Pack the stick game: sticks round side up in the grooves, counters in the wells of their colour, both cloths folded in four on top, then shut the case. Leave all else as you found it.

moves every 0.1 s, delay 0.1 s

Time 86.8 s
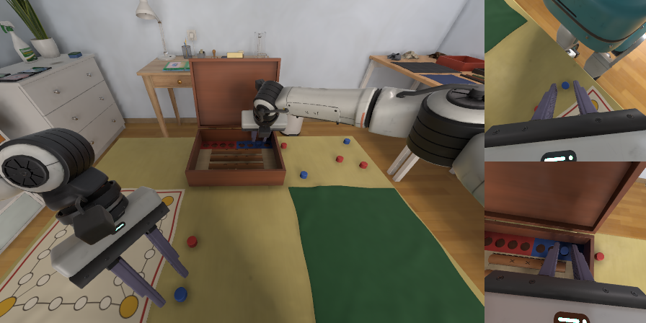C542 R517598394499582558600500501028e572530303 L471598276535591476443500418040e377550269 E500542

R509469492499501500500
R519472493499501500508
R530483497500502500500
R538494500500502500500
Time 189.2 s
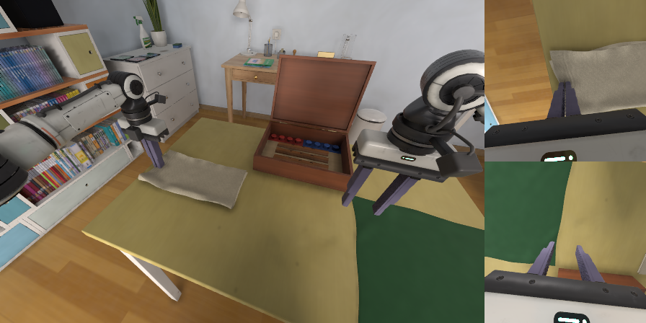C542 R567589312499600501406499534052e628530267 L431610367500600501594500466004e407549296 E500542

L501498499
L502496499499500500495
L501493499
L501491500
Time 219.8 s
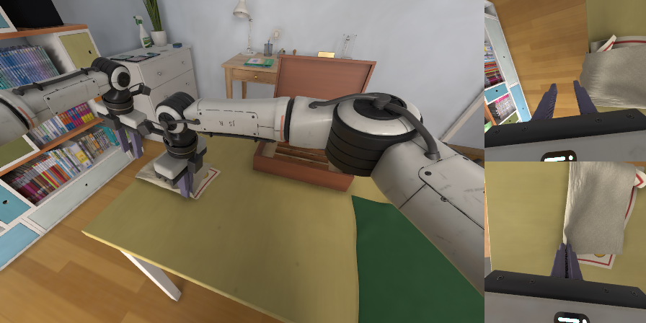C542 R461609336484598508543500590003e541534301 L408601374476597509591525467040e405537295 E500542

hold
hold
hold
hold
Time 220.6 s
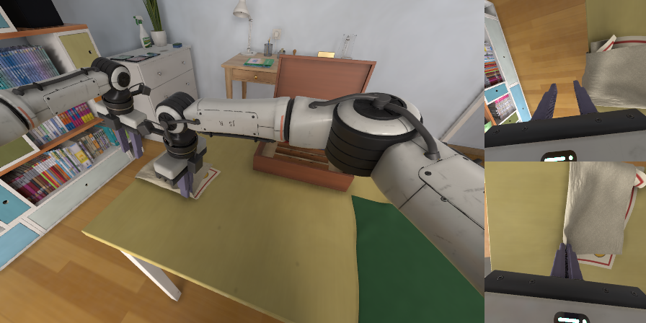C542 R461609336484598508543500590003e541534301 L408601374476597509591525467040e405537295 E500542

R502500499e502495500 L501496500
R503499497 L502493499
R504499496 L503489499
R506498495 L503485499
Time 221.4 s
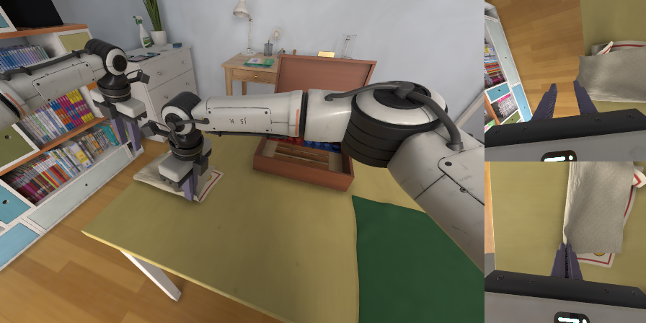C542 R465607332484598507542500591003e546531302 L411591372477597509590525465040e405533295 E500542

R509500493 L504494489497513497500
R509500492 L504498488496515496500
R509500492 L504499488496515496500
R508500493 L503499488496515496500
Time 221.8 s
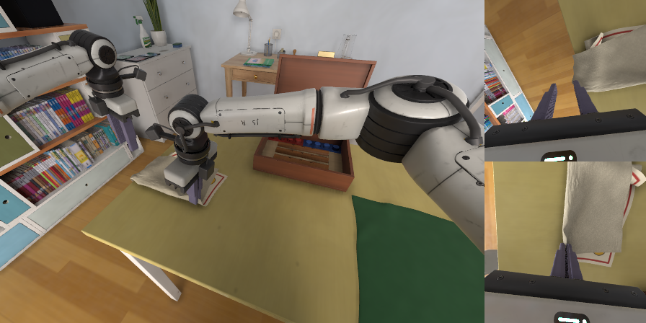C542 R469607329484598507542500591003e551530303 L412589368483598508582519446040e400532292 E500542

R508500493 L503499488496515496500
R509500492 L503499488497515496500e489497492
R509500492 L504499488497515496500
R509500492 L504498488496516496500
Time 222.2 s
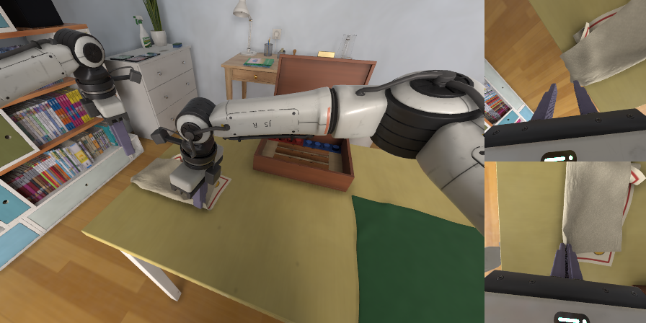C542 R473607326484598507542500591003e555529303 L414588363490599507568511428040e395532289 E500542

R509500493 L503500488496515496500
R508500493 L503500488496515496500
R508500493 L503499487496515496500
R509500493 L505499488497516497500
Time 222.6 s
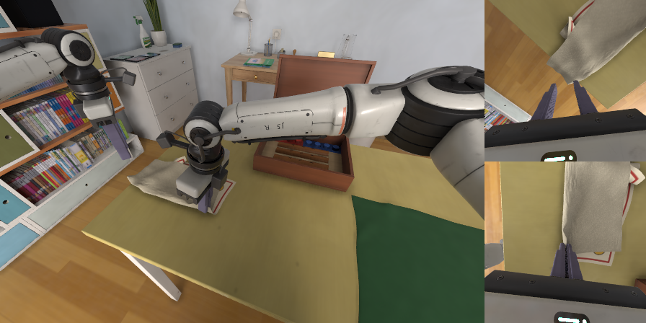C542 R477608323484598507542500591003e560528303 L415588357497600502550503413040e392533286 E500542

R509500492 L506500488499516498500
R509500492 L506501488499516499500
R508499492 L507502489499516500500
R508500493 L507502489500516500500
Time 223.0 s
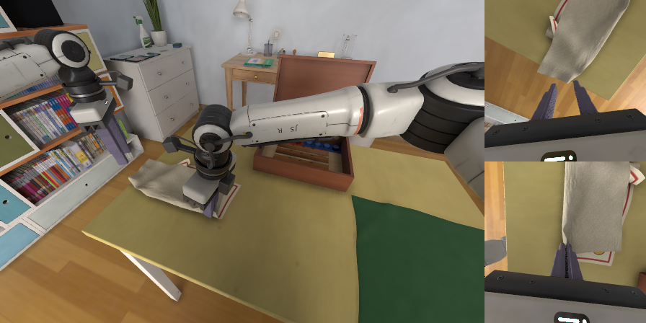C542 R481607319484598507542500591003e564527303 L418588352500600500527500404040e389534284 E500542

R509500493 L507502489500516500500
R509500492 L507502489500516500500
R509500492 L508502489500515500500
R509500493 L507502488500515500500e495498495
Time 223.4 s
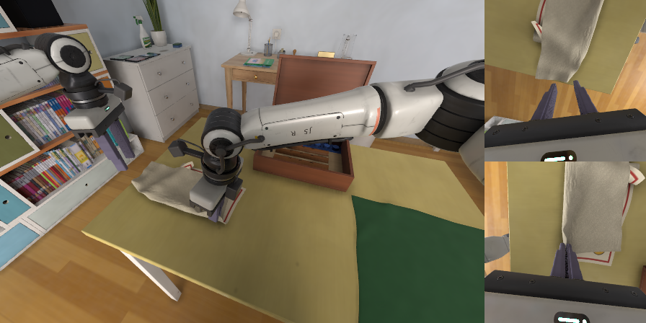C542 R484607316484598507542500591003e568526303 L421589347500600501503501400040e387535282 E500542

R508500493 L507502489499516500500
R508500493 L507501490499516500500
R508500494 L507502490500514500500
R507500495 L505501492500511500500
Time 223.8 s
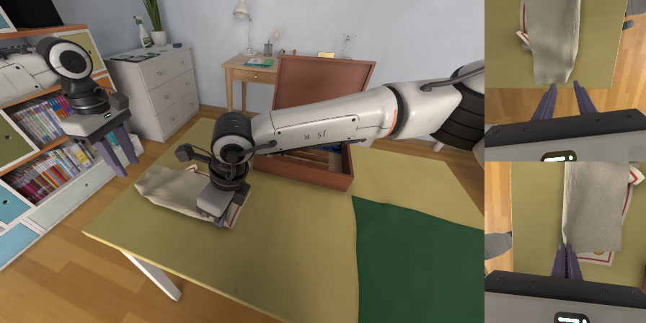C542 R488607313484598507542500591003e572525302 L424590342500600500479500402040e385535280 E500542

R505500495 L504501494500509500500
R503500497 L503501496500506500500
R502500498 L502501497500504500500
hold
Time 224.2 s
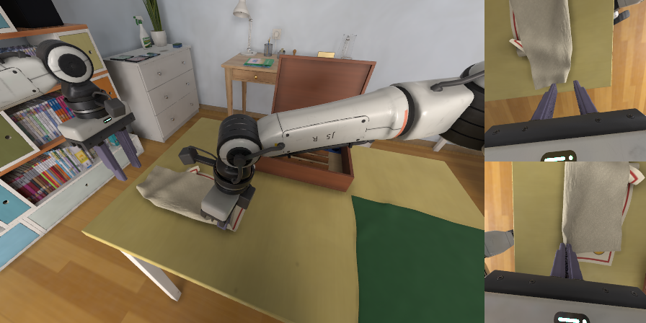C542 R490607311484598507542501591003e574525302 L426590340500600501467500405040e384535279 E500542

hold
hold
R500500500500500500527
hold
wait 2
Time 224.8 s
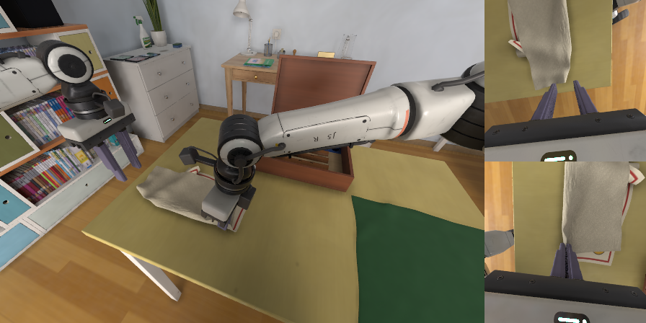C542 R490607311484598507542501591010e574525302 L426590340500600501466500406040e384535279 E500542

hold
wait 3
R500498500 L500500501500500500504
R501496500 L501501502
R501492499 L501502504
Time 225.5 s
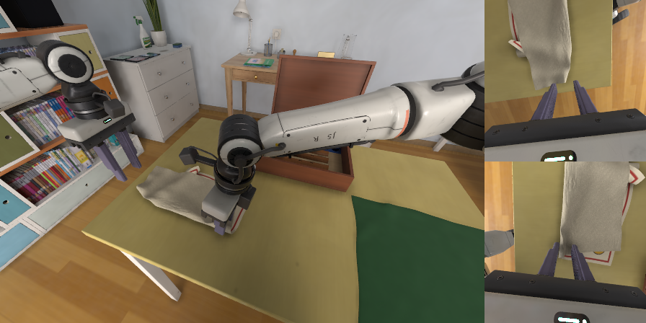C542 R490607311484598507542501591030e574525302 L426590340500600501466500406040e384535279 E500542

R502488499 L502503506500501500500
R503484500 L503503509
R503481501500499499514 L503504511
R503483507499498498500 L503505512500501499500
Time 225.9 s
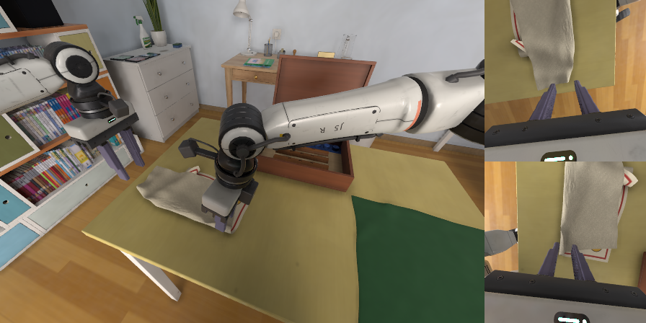C542 R491602311484598507542500591030e576522301 L427591342500600500466500406044e386536281 E500542

R502487515499496497500 L504505512
R503494520499495496500 L504505513500501500500
R502498522498495496500 L504505513
R502500523498495496500 L503506513500501500500
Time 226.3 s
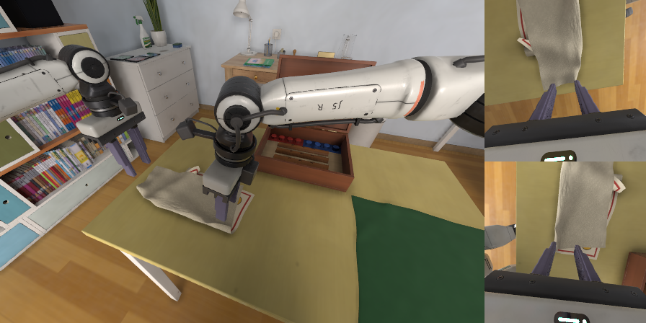C542 R492596316488599505537500593044e574521301 L429594348501600500464500407044e389536284 E500542

R501501523499495496500 L503506513500501500500
R501501523499494495500 L503507511500501500500
R502501523498494495500 L504509510
R502503523499495496500 L503511508
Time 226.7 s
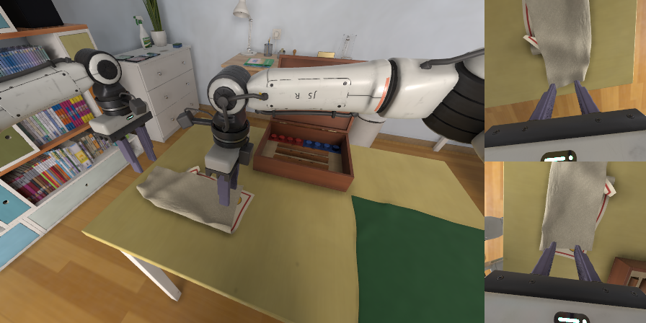C542 R493597327494600501529501596044e568523302 L430596353500600500463500407044e394537288 E500542

R502506522499496497500 L502512507
R502511517500497498500 L501512505
R502515512500498499500 L501512504e503502501
R502515507 L501510503e502501502
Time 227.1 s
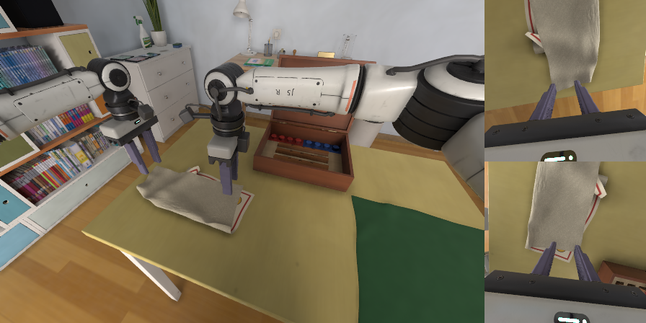C542 R494600336499600499523502597044e561527303 L431602356501600499463500407044e397540290 E500542

R501513504 L501507502e501502501
R501509503 L501505501e500502500
R500506502 L500504501
R500503501
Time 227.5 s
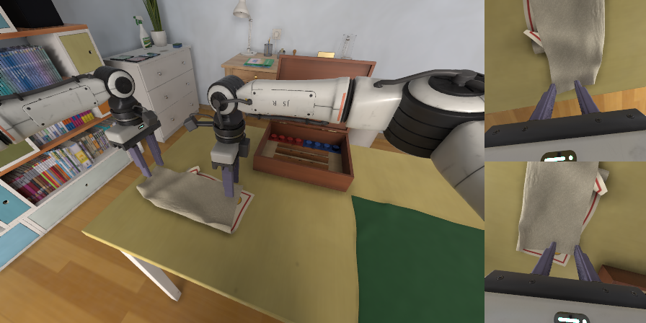C542 R495605338499600498522502598044e561529304 L431605357501600500463500407044e397540291 E500542

R500501500
hold
hold
R500503500 L500503500
R501506500 L500507500500501500500
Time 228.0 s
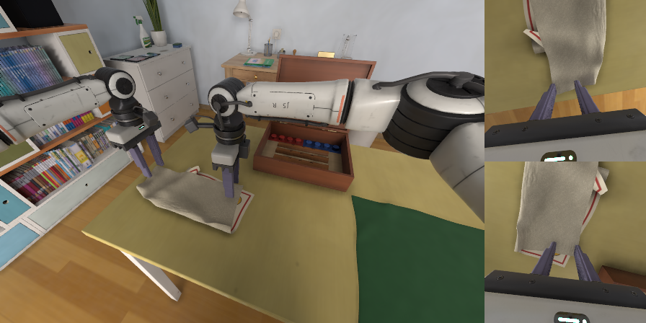C542 R495606338499600499522501597044e561530304 L431605357501600500463500407044e397541291 E500542

R501508500 L500509500
R500507501 L500508500
R500504500 L500505500500500501500
R500502500
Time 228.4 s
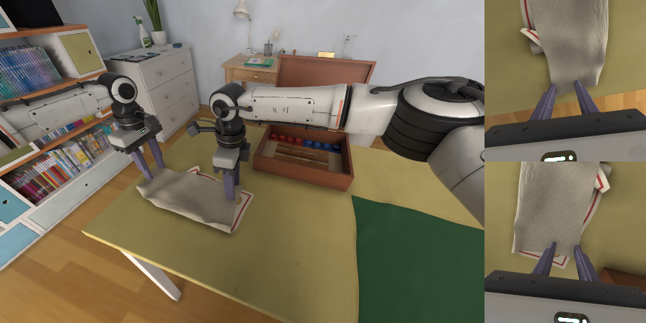C542 R495608338499600499522502597044e561531304 L431609357500600500462500407044e397542291 E500542

hold
hold
hold
R500501500 L500502500
R500503500 L500503500
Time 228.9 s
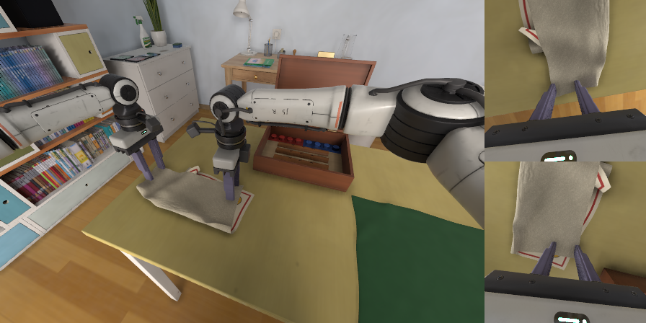C542 R495609338499600499522502597044e561531304 L431609357500600500462500407044e397542291 E500542

R500504500 L500504500
R500503500 L500504500
R500504500500500499500 L500505500
L500506500
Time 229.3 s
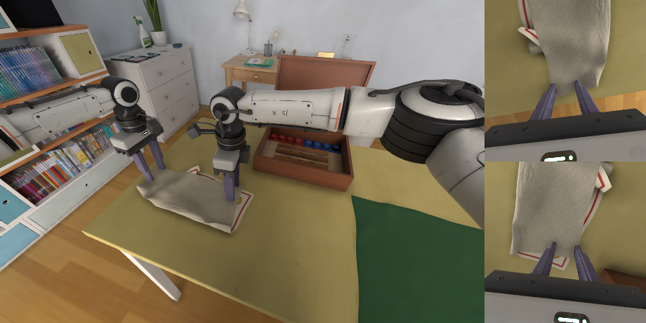C542 R495610339499600499522501597044e561532304 L431610358500600500462500407044e397543291 E500542

R500505500
L500505500500500500500
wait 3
R500504500499500500494 L500505500500500500493
hold
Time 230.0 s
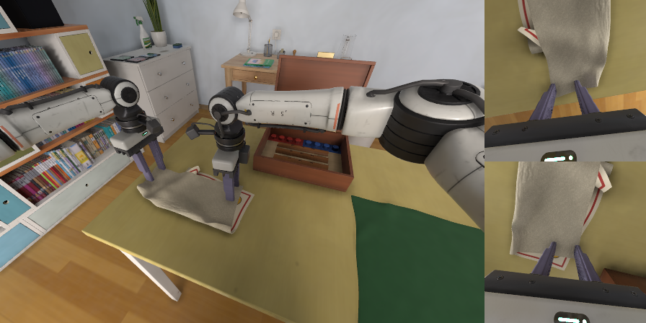C542 R495610339500600499522501597044e560532304 L431610358500600500462500407044e397543291 E500542

hold
hold
R500505499
hold
R500505499499500500495 L500505500500500500495
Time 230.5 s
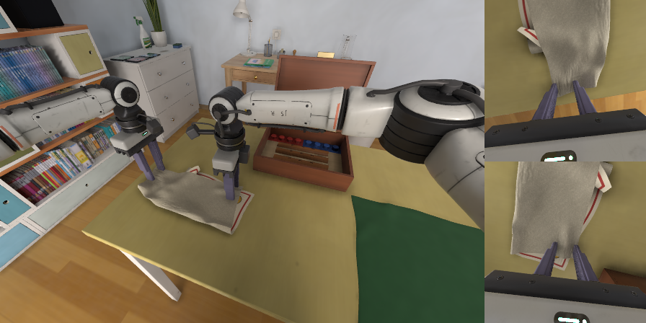C542 R495610339500600499522501597038e560532304 L431610358500600500462500407038e397543291 E500542

hold
hold
R500504499
R500504499499500500494 L500505501500500499494
hold
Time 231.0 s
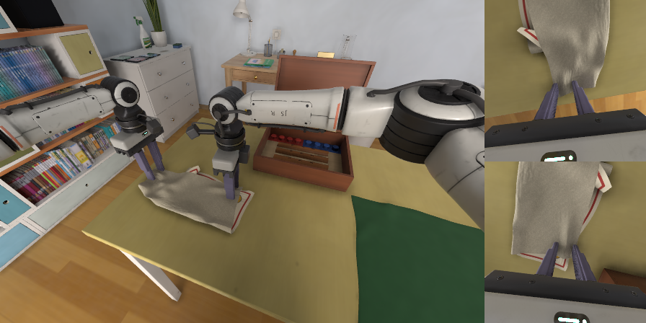C542 R495610339500600499523501597028e560532304 L432610358500600500462500407028e397543291 E500542

hold
hold
R501505499499500500495 L499505500500500500495
hold
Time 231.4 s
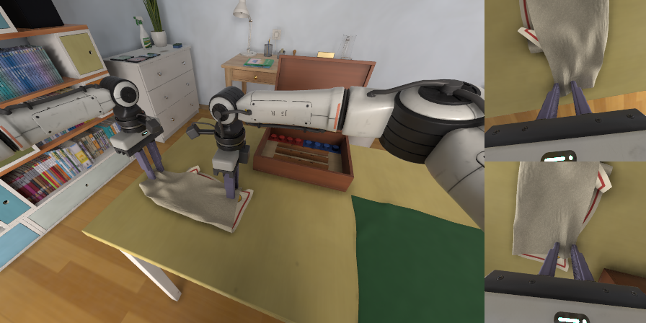C542 R495610339499600499523501597024e560532304 L432610358500600500462500407023e397543291 E500542

hold
hold
R501505499499500499494 L499506501500500500495
hold
hold
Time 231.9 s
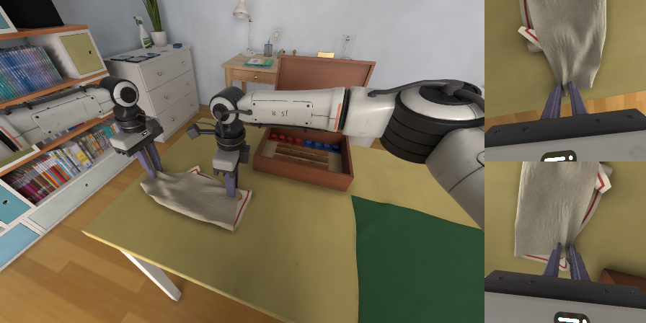C542 R495610339499600499523501597019e561532304 L431610358500600500462500408018e397543291 E500542

L500505500
R500504500499500500494 L499505500500500501494
hold
R501505500
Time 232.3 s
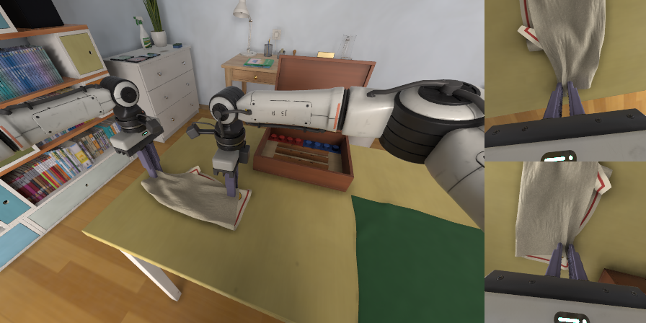C542 R495610339499600499523501597014e560532304 L431610358500600500462500408013e397543291 E500542

hold
R501505500500500499493 L499506501500499500494
R501505500500500499493 L499506501500499500494
L499505500500500500500
hold
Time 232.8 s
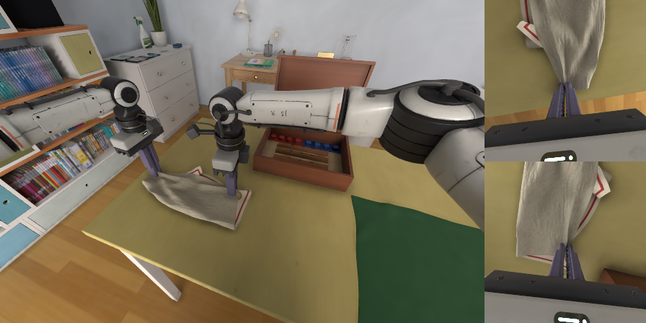C542 R495610339500600499523501597006e560532304 L432610358500600500463500407005e397543291 E500542

hold
L499506500
hold
L499505500
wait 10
L499506500
hold
L499505500
hold
hold
hold
hold
hold
hold
hold
L499506500
hold
L499505500
hold
R501506500
hold
R501505500
hold
L499506500
hold
L499505500
hold
hold
hold
hold
hold
hold
hold
L499506500
hold
L499505500
hold
hold
hold
R501501500 L499501500
R501497500 L499497500
R500493500499500500490 L500493500500500500495
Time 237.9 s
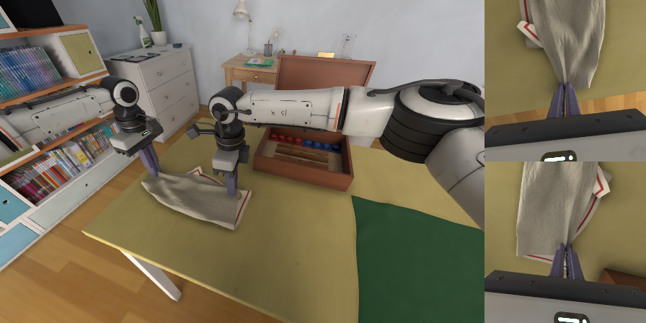C542 R495609338500600499523501597006e561531304 L431609357500600500462500407004e397542290 E500542

R500490500 L500489500
R500490500 L500489500
R500490500 L500491500
R500490500 L500491500
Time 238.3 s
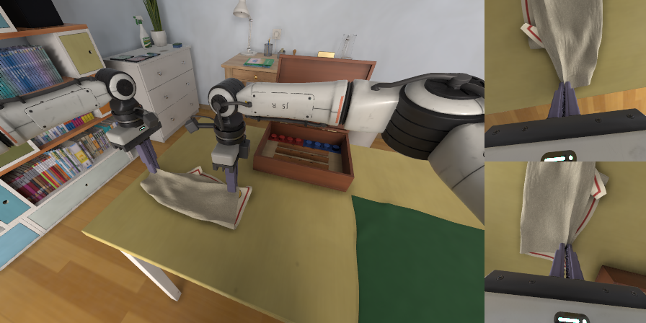C542 R495605338500600498523502597005e561530304 L431605357500600500462500407003e397541290 E500542

R500491500 L500491500
R500495500 L500494500
hold
hold
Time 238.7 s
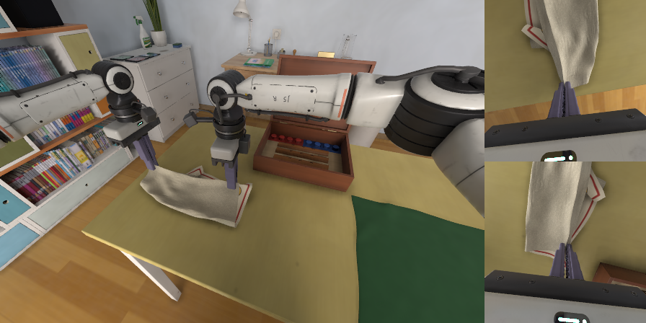C542 R495602338500600498523502597005e561528303 L431602357500600500462500407003e397540291 E500542

hold
R500502500 L499502499
R500504500 L497504497
R500506500 L495505494
R500507500 L495506493
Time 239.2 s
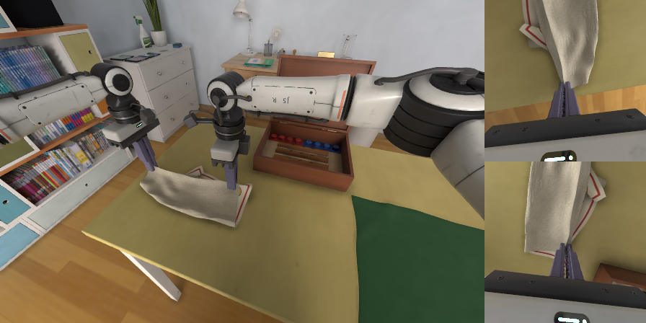C542 R495603338500600498523502597005e560528304 L431603356500600500462500407003e396540290 E500542

R500507500 L495506493
R500507500 L495506493
R500506500 L495505494
R501505500 L496504495
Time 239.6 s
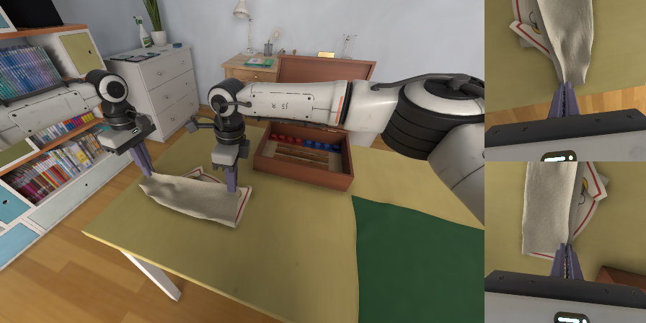C542 R495606338500600498523502597005e560530304 L429606353500600501462500407003e393541287 E500542

hold
L499501499
L499500500
hold
hold
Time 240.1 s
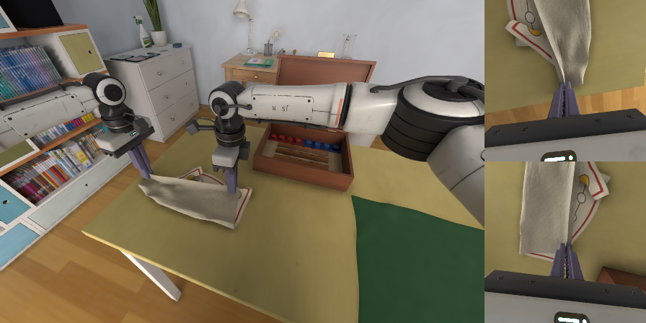C542 R495607338500600498523502597005e561531304 L428607352500600500462500407003e391542286 E500542

R500500500500500500540 L499500500500500500532
hold
hold
hold
hold
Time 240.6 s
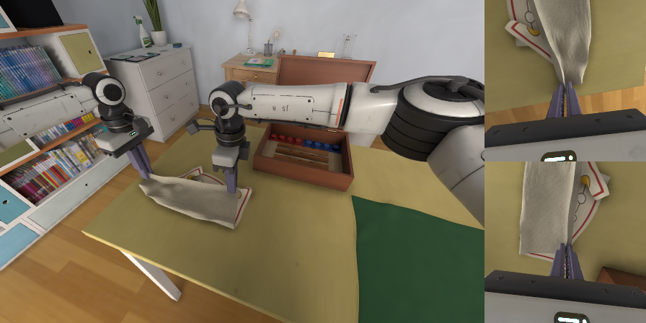C542 R495607338499600498523502597009e561531304 L427607352500600500462500407017e391542286 E500542

L501500500
hold
hold
hold
R500499500 L500498500
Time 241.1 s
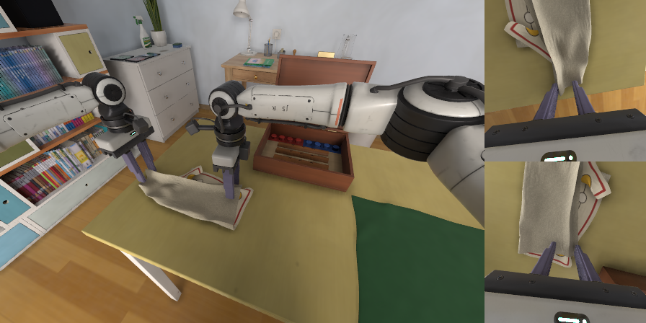C542 R495607338500600498523502597045e561531304 L428607352500600500462500407035e391542286 E500542

R500497500 L500495500
R500494499 L500491500
R500492499 L500488500
R500489500 L500484500
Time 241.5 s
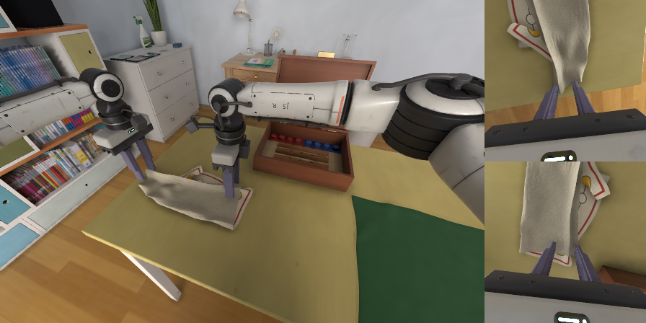C542 R495605338500600498523502597045e561530304 L428604352500600500462500407035e391541286 E500542

R500486500 L501481501
R502485499500501499500 L505479502500498501500
R504486498501502499500 L510481503500496501500e509487507
R508489496501504500500 L515485506500493500500
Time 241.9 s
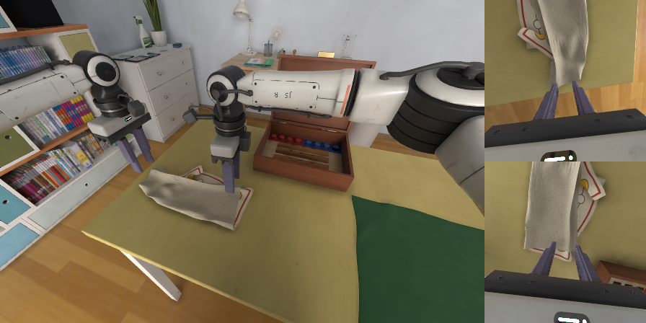C542 R495599338500600499524501597045e561527303 L429595353500600500464500407035e393538287 E500542

R512493493500506500500 L518489508500491500500
R514498492500507500500 L521492508500490500500
R514501492500506500500 L521493508500490500500
R513502493500506500500 L520494508500491500500
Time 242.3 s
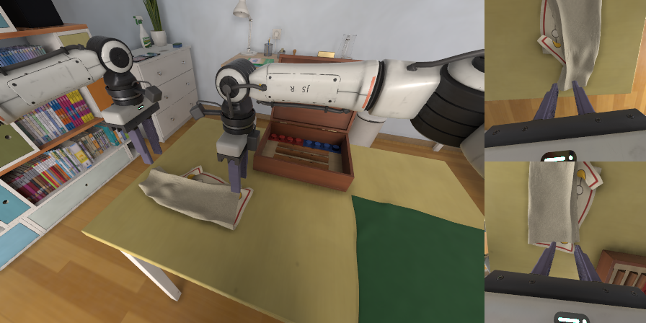C542 R501597335500600500532500595045e567524303 L437591356500600500477500403035e399534291 E500542

R512501493500506500500 L519494508500492500500
R511501494500505500500 L516495507500493500500
R509501495500504500500 L513496505500495500500
R506501497500503499500 L508498503500496500500
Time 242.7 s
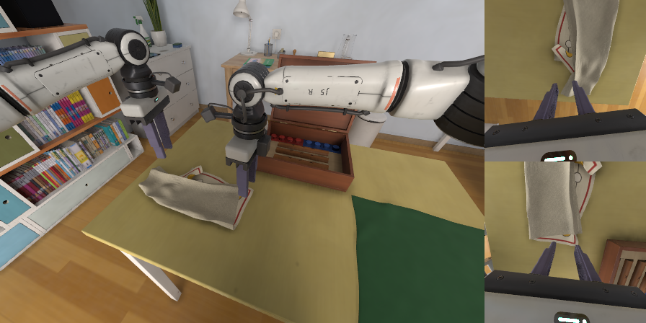C542 R506598332500600500540500592045e574523302 L445588359500600500489500401035e406533296 E500542

R503500498500502499500 L505499502
R501500499 L502499501
hold
L500500500
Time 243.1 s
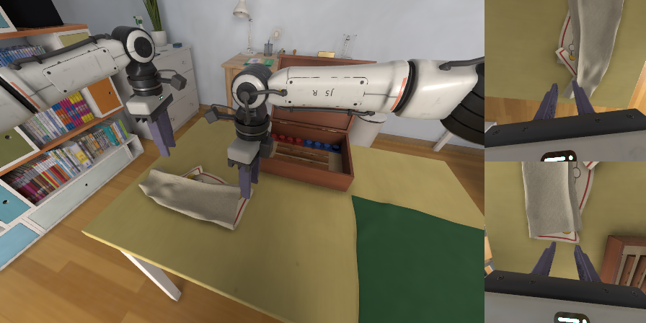C542 R507598331501600500542500591045e575523301 L447587360500600500491500400035e409533297 E500542

hold
L500501500500499500505
L501501500500498500500
R500501500500500501500 L503501500500497500500
R500502501501499502500 L507502500500495500500
R500502501501499502500 L510504499500493500500
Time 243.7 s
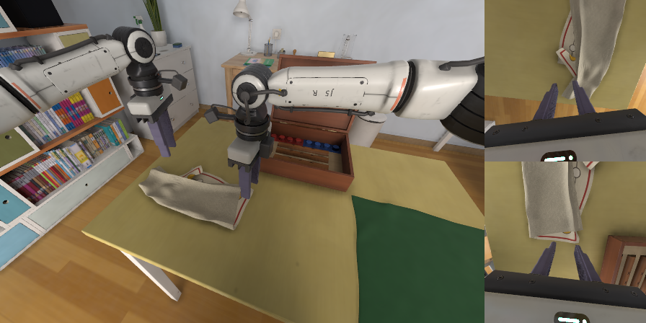C542 R507598331500600500542500591045e575523301 L448588360500600500494500400040e409533297 E500542

R499503501501499502500 L513505499500490500500
R499504501501498503500 L515505500500487499500
R499505502501498504500 L518506500500486499500
R499505502501498504500 L519507499500485500500
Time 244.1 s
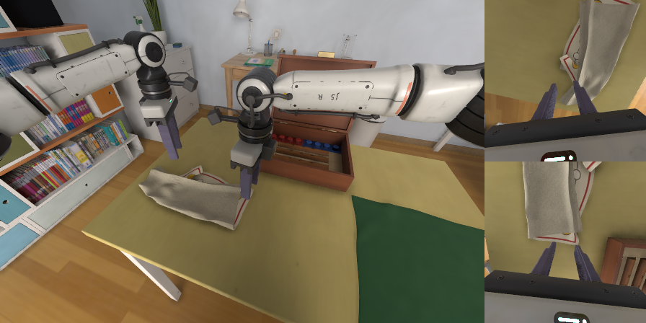C542 R507599332497600502540500592045e578524301 L453590360500600500509500400040e412534298 E500542

R499504502501498503500 L519507499500485500500e509501503
R499504502502498503500 L518508499500485500500e508500502
R500505502502499504500 L517511499500488500500
R500505502501499504500 L515514499500492500500
